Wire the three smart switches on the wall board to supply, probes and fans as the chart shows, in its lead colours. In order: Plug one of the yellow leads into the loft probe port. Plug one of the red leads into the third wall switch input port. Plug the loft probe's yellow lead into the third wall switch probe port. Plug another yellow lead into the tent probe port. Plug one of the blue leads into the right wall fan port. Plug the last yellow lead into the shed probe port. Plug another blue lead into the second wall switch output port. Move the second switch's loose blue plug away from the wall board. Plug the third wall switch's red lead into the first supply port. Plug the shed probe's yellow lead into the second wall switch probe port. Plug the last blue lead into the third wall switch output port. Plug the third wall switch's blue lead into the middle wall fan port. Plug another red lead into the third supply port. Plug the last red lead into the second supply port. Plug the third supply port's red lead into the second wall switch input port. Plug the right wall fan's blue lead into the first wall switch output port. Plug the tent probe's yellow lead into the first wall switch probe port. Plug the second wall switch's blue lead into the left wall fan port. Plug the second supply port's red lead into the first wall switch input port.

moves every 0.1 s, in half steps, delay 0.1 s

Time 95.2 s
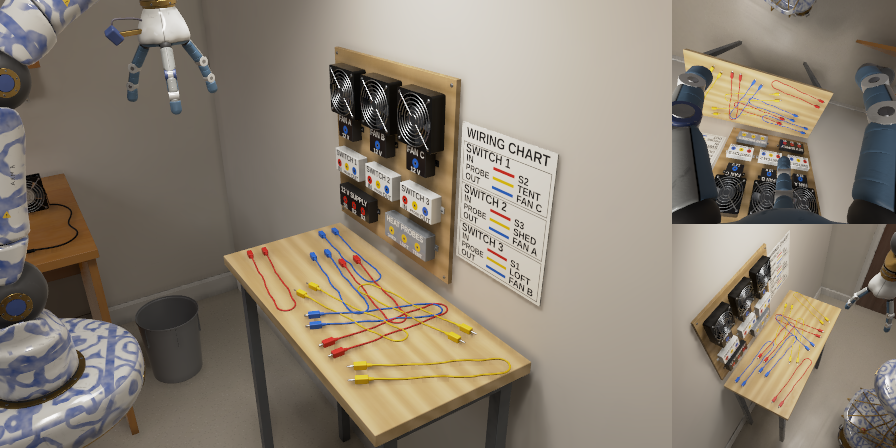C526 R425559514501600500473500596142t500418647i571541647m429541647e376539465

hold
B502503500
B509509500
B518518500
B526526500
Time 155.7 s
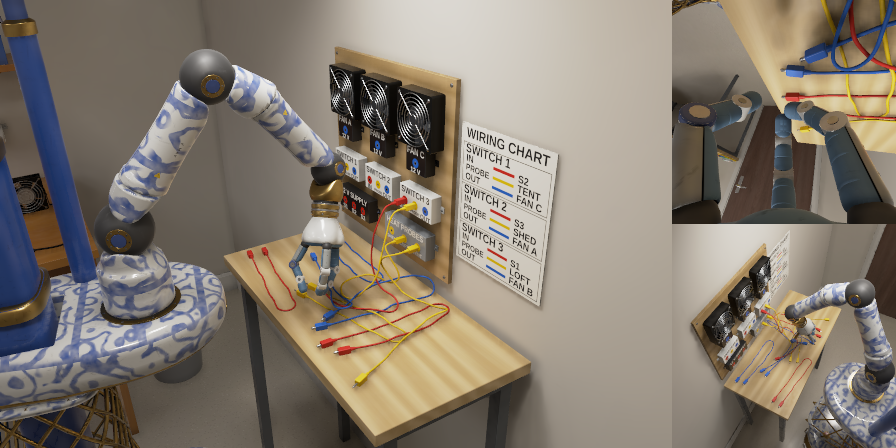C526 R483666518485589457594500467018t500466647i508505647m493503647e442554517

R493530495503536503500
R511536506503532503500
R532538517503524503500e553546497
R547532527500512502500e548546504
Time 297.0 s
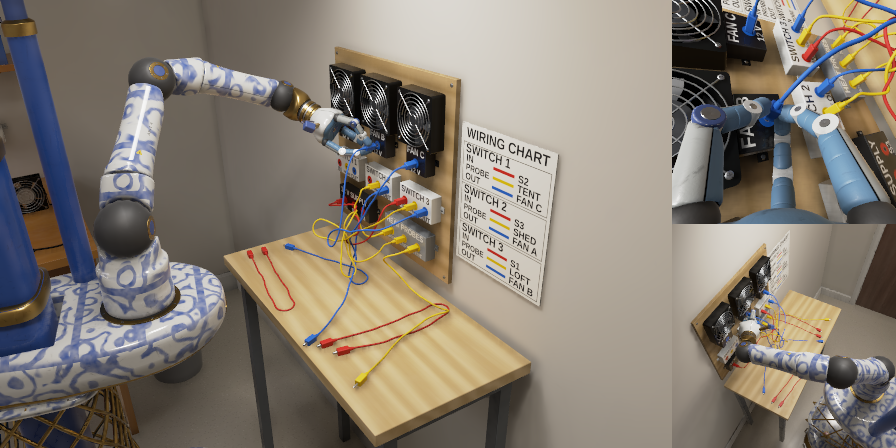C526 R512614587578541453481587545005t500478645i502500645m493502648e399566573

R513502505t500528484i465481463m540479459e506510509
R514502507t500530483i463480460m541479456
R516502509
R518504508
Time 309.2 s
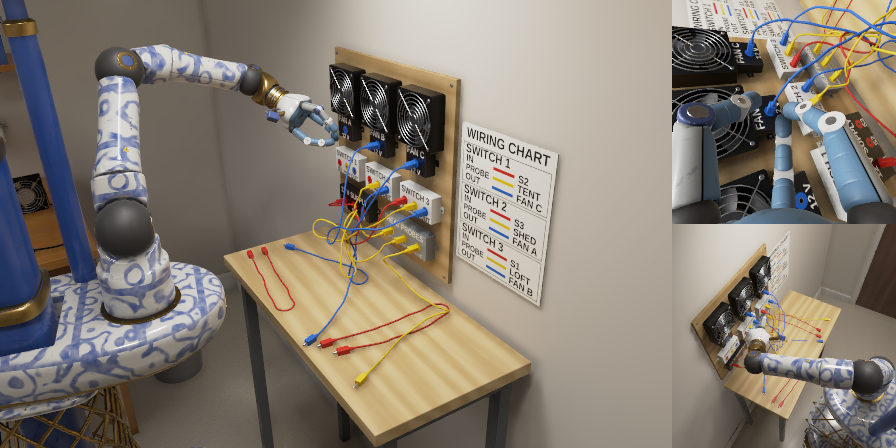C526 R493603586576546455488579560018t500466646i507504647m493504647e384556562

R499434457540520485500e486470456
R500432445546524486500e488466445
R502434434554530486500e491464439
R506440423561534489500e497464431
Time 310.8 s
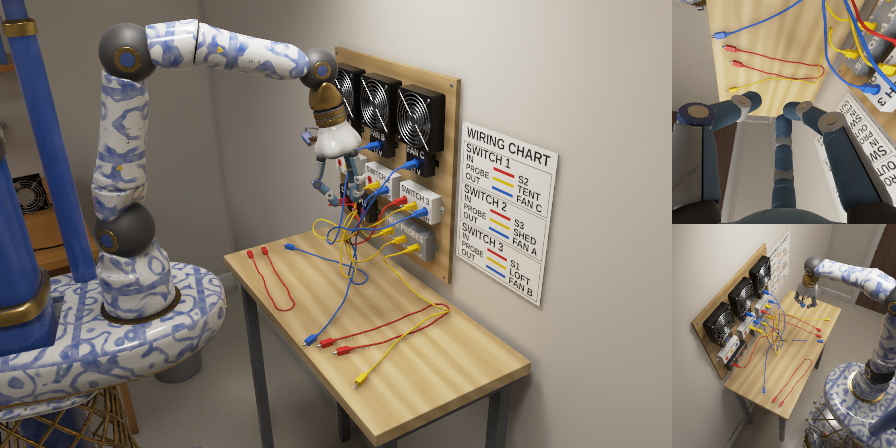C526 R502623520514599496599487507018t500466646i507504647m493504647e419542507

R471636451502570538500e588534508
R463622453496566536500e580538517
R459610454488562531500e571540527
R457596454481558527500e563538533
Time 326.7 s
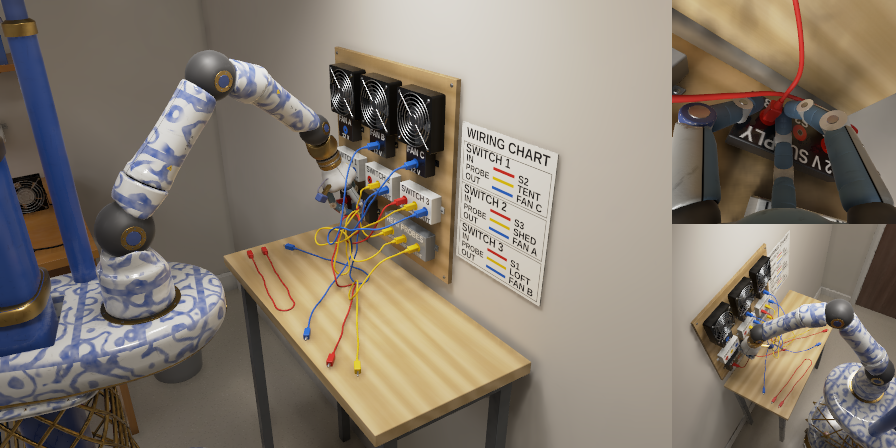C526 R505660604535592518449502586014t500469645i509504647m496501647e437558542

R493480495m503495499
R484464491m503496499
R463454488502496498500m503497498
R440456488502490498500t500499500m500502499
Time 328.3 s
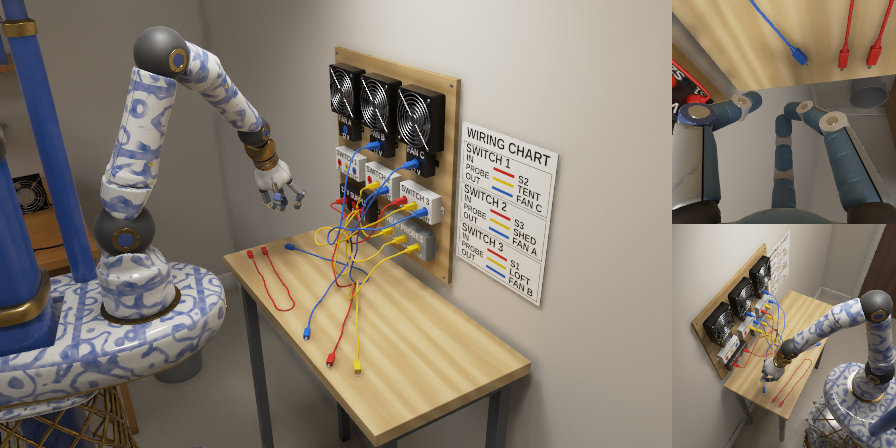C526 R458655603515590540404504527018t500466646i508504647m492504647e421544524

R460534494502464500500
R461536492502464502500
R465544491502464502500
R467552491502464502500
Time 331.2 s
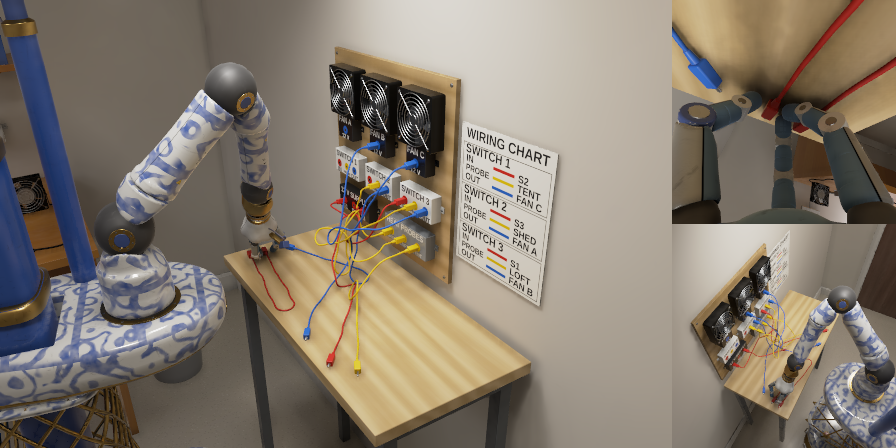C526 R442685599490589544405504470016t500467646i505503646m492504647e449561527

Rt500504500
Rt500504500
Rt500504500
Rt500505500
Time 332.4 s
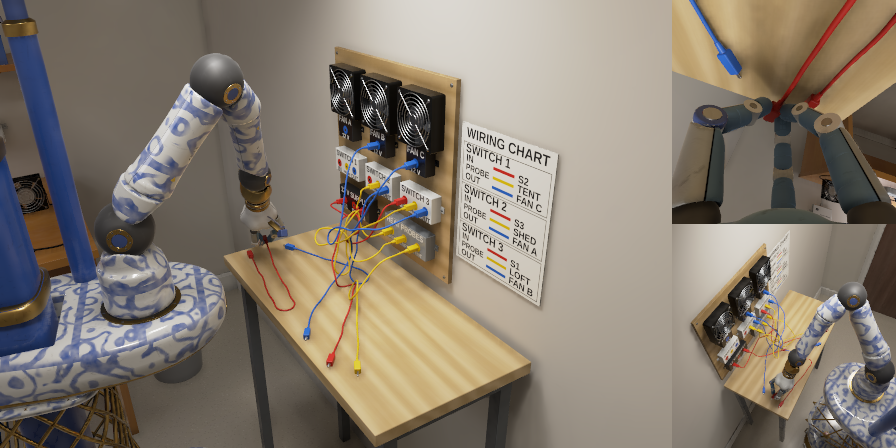C526 R445672599495589545402504481005t500478645i504501646m494502647e440553519

R526456496500536500500t500529483i465481463m538480461
R526464498500538500500t500524487i469483471m533483469
R526468498500538500500t500521489i472485475m531484473
R528470498500538500500t500522488i471484473m532483471
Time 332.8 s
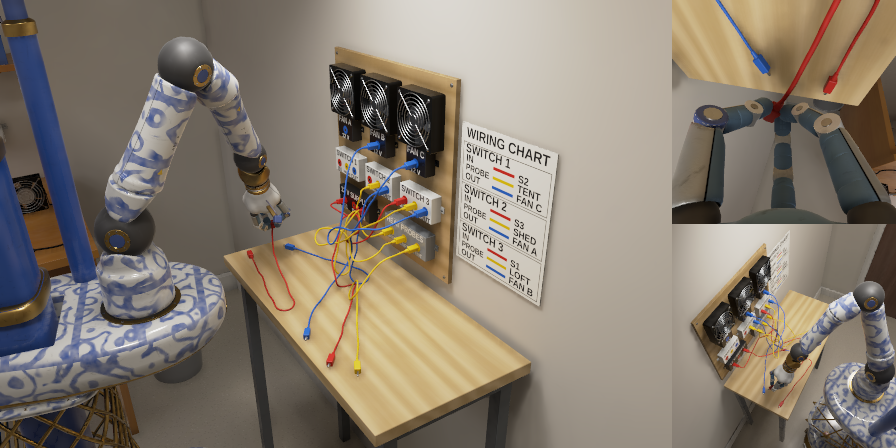C526 R451663598507589545400503509005t500479645i503501646m494502647e427546519

R529474500500536500500t500526486i468482468m535481466
R529476502500536500500t500528483i465481463m538480461
R529476502500538500500t500526486i468482468m535482466
R527476502500538500500t500522488i471484473m532483471
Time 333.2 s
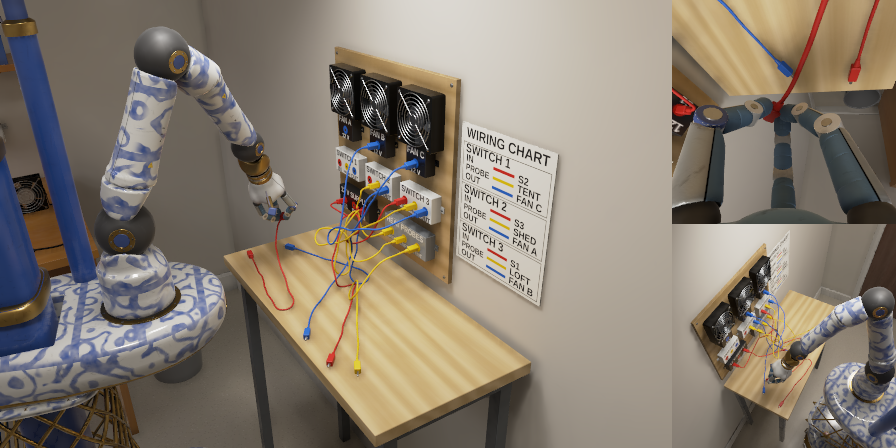C526 R458657598519589542407502537005t500479645i503501646m494502647e418543523

R529478502500536500500t500521489i472485475m531484473
R532480505500536498500
R536484506500538498500
R539488510500538500500t500522488i471484473m532483471
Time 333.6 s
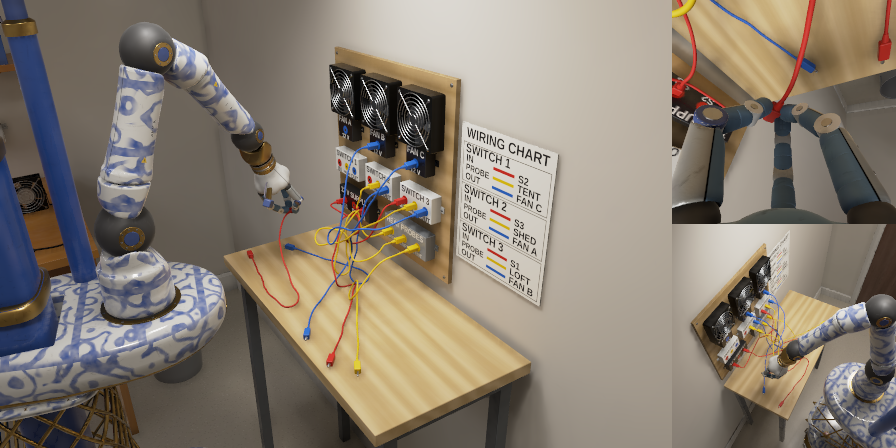C526 R465653599530589535421502561005t500479645i503501646m494502647e412542529

R543492511500538500500t500522489i471484474m532483472
R548496514500538500500t500524487i469483470m534482468
R558500522500536500500t500527484i466481465m537481463
R570502530500534498500t500526485i467482466m536481464
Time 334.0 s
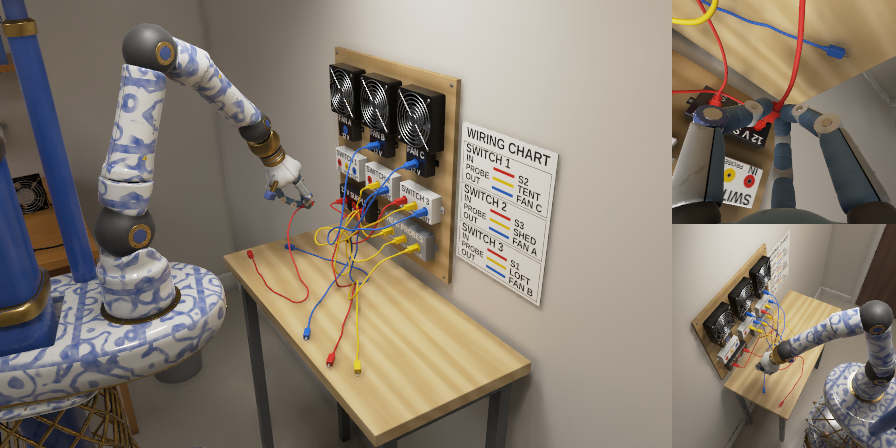C526 R475651602538589526442501581005t500479645i503501646m494502647e414545537

R573508533500522498500t500522488i471484473m532483471
R566514533t500525486i468482468m535482466
R550526524t500528483i465481463m538480460e532530536
R534534515502500500500t500529482i464480461m539479458
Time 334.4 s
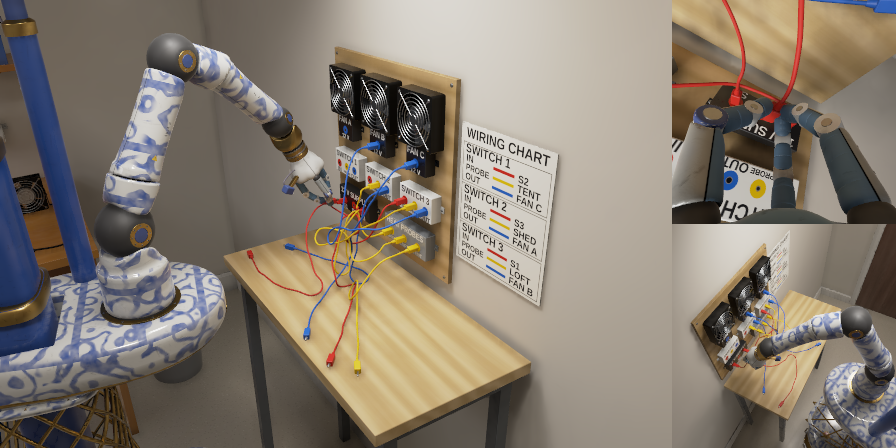C526 R490654608541589520453502588005t500479645i503501646m494502647e422552546

R516532509
R506526501t500527484i466481464m537480462
R502514498t500522488i471484473m532483471
R500504500t500520489i472484475m531484473
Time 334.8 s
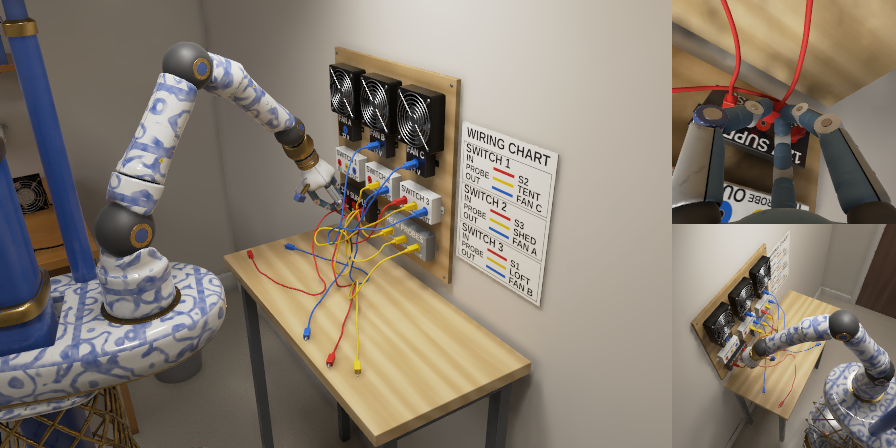C526 R493660610541589520453501588004t500479645i503501645m494502647e425555550

hold
hold
R505498503498498502500
R510494506497496505500
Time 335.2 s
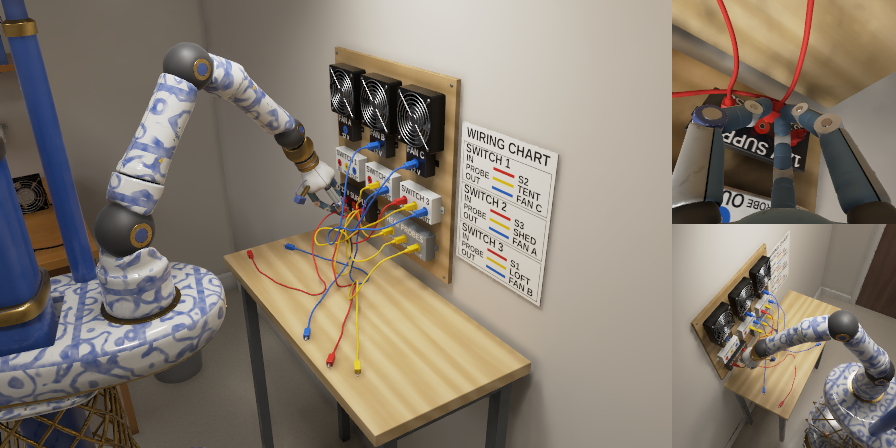C526 R494660610540589521452501588005t500478645i503501646m494502647e426555549

R511496506497496505500
R510498506499496504500
R508500507
R509500504
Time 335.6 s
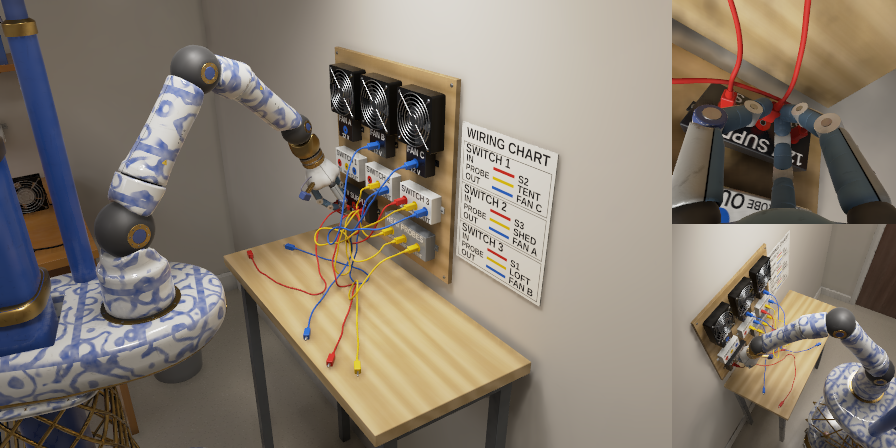C526 R496660612537591520450501587005t500478645i503501646m494502647e429557549

R507500505
R507498505
R509500504
R509500504t500523489i470484473m533483471
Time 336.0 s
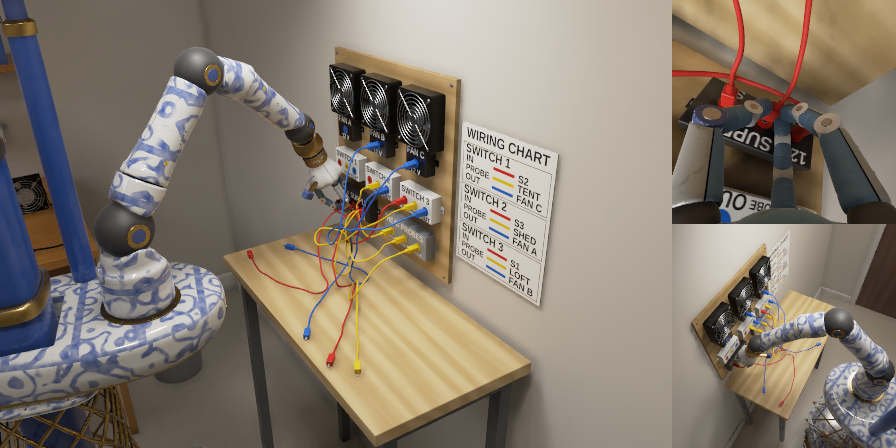C526 R497660612537591520450501587005t500478645i504501646m494502647e430558549

R511500506t500526486i467482468m535482466
R516500507t500529483i465481463m538480461
R518500508t500530482i463480460m539479458
R518502508
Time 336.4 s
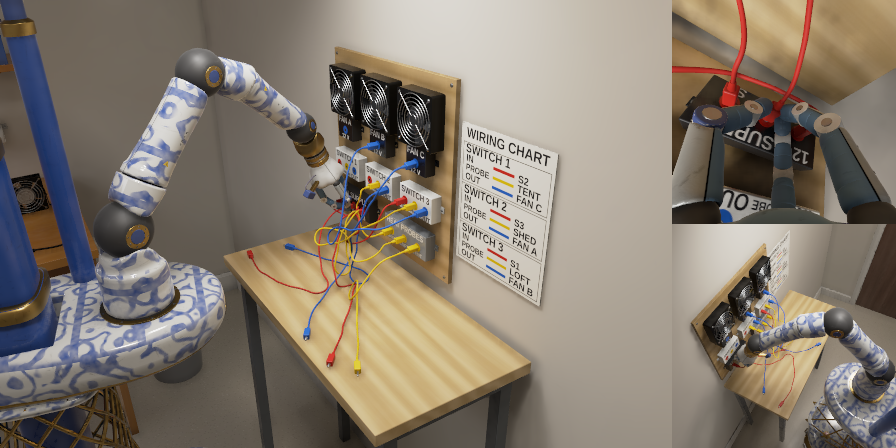C526 R498660613537591520450501587004t500479645i504501646m495501647e431558550

R519502510m538480459
R521502512
hold
hold
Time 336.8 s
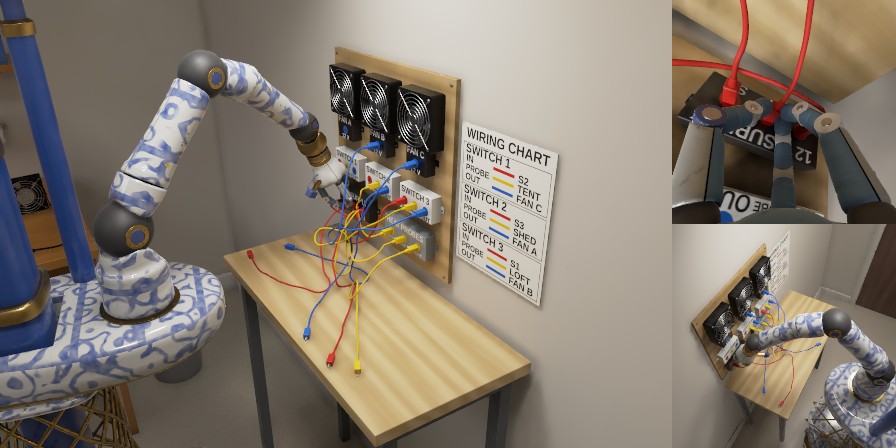C526 R499660614537591520451501587004t500479645i504501646m495501647e432559550

R509502504
R504502501
R502502502
R500502500
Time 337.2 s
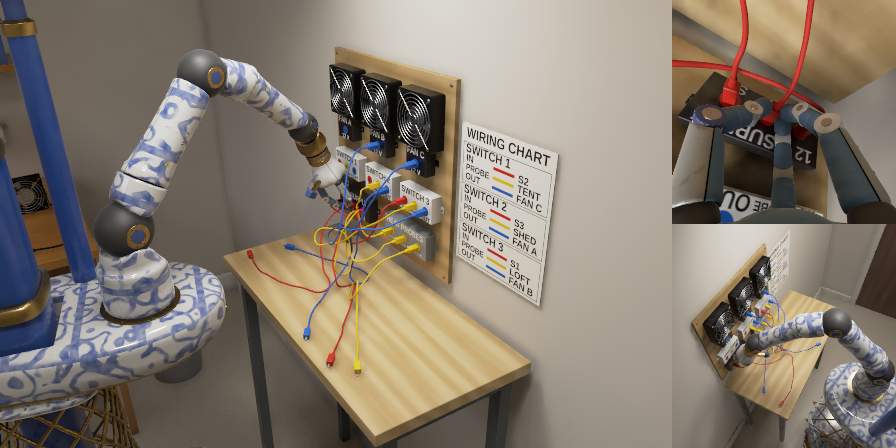C526 R499660613537591520450501587004t500479645i504501646m495501647e431558550

hold
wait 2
Rt500498498i491496493m511495492
Rt500482499i503503501m499503500
Rt500483498
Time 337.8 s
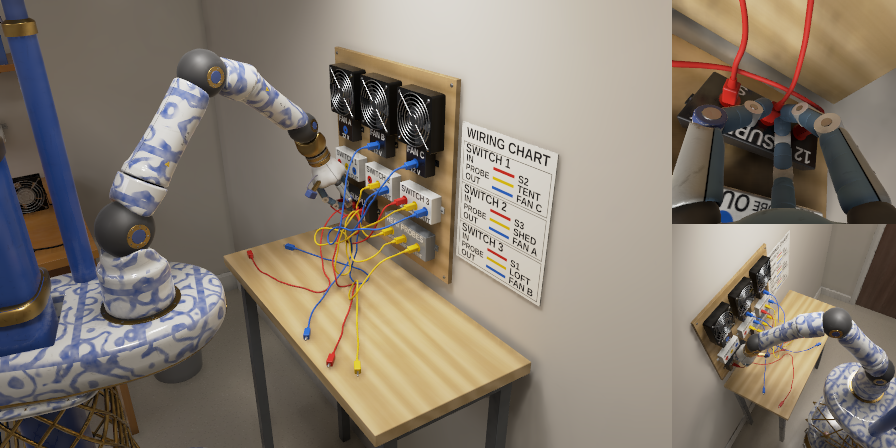C526 R499660614537591520450501587007t500476644i504501645m494501647e431558550

Rt500481499i502503501m499505500
R502500500t500499501m499505500
Rt500507502m498504499
Rt500516502m497503500
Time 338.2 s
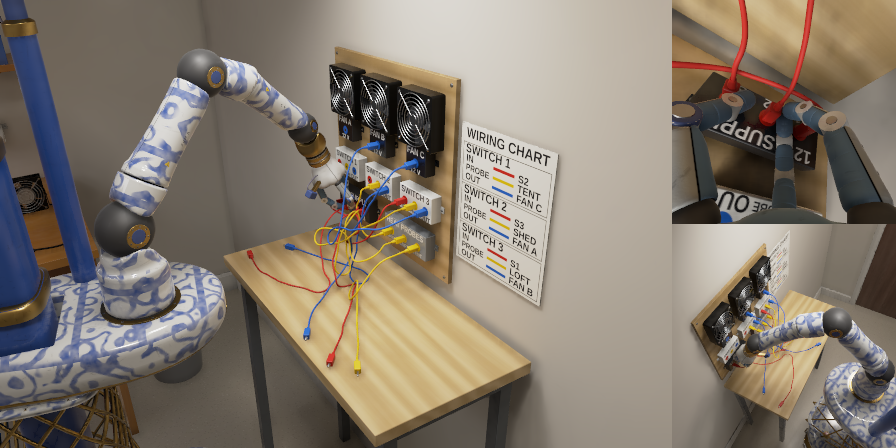C526 R499660613537591520450501587020t500461644i507503647m494505646e431558550

Rt500510501m496501501
Rt500503500m495499502
Rt500497500m494497503
Rm494496504
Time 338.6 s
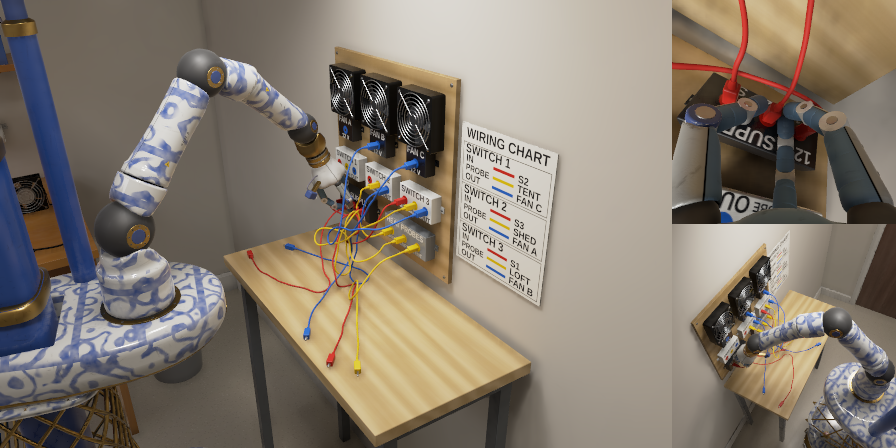C526 R499660613537591520450501587014t500472645i507504647m494506646e431558550

Rm494494503
R502496500m495494502
R493480495
R479460488500502500500m497497499
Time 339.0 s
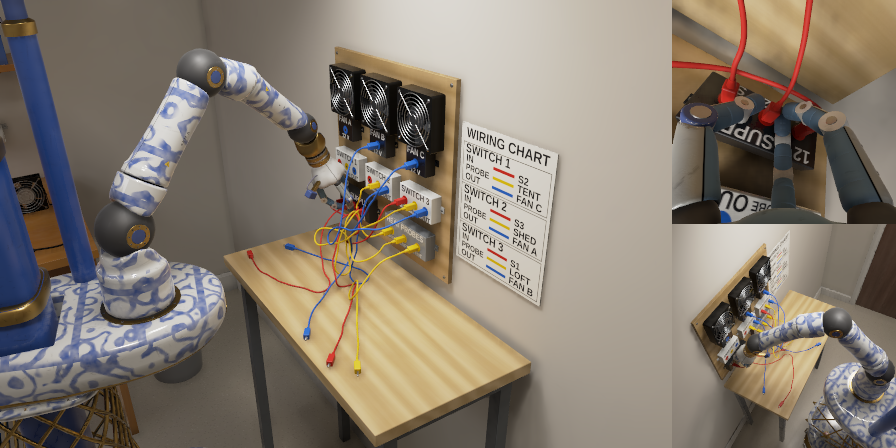C526 R498659613537591520450501587015t500470645i507503646m491502649e430557549

R458450474498504500500m500501497
R439450464498508500500t500498500m504504497
R425460455500518500500t500497501m503504499
R417472448500528500500m502503500
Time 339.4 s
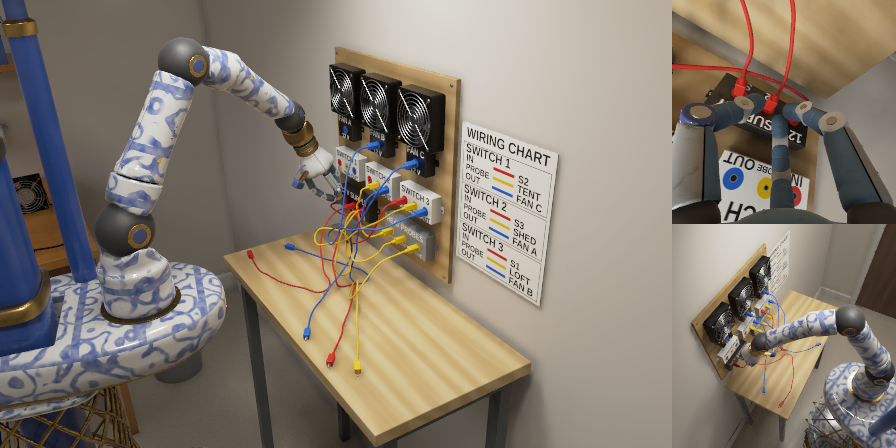C526 R488649607539590518454501589016t500469645i507504646m491502646e418548541

R421484446498536498500t500498501
R429494446498538500500
R441500447498538500500m501500500
R453502443498540500500
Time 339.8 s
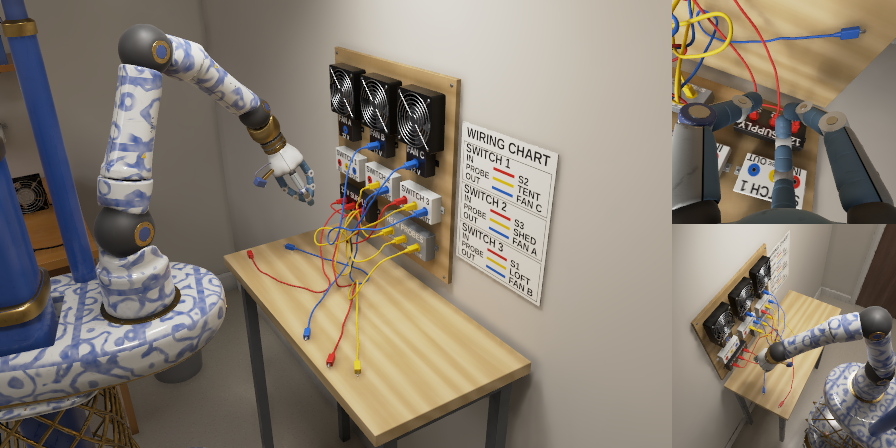C526 R472646595542590508479501598017t500467646i507504647m492504646e406543535

R459504443498540500500
R465506442498538500500
R473506442498538500500
R479506443498538500500
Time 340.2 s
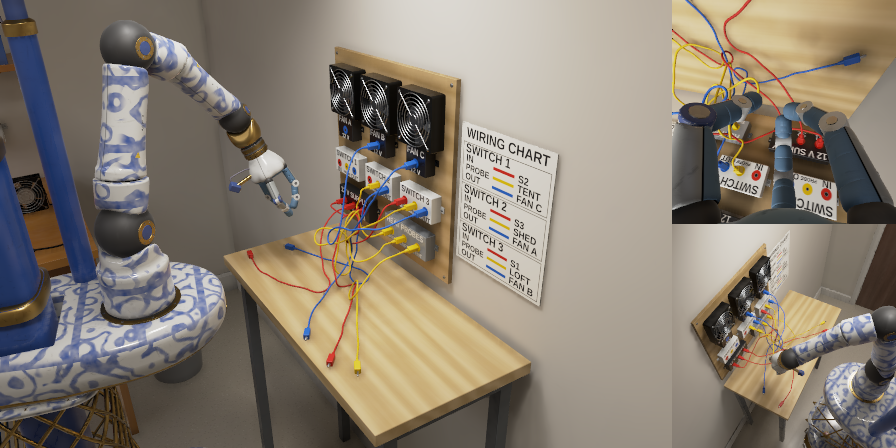C526 R464647582543590495508501600017t500467646i507504647m492504647e402541530

R484506444498538500500
R488506443498538500500
R496508444498538500500
R502508444498538500500
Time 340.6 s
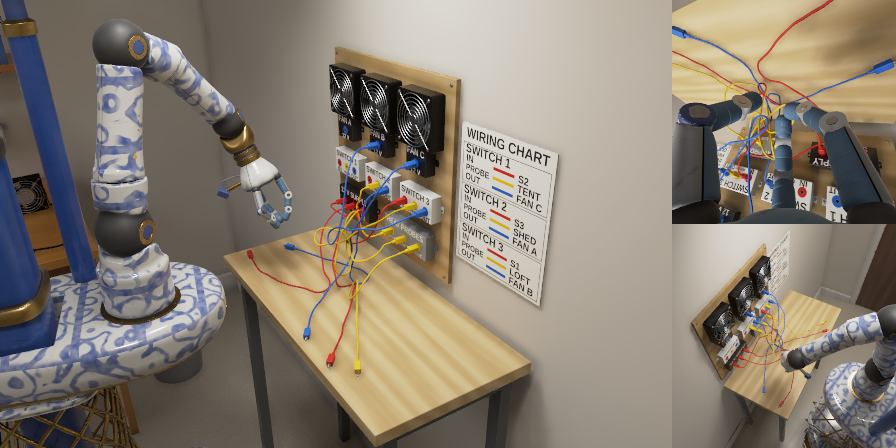C526 R460649569540590483536502593017t500467646i507504647m492504647e401540528

R506508441498540500500
R507510437500538500500
R512512434500538498500
R518514431498538498500
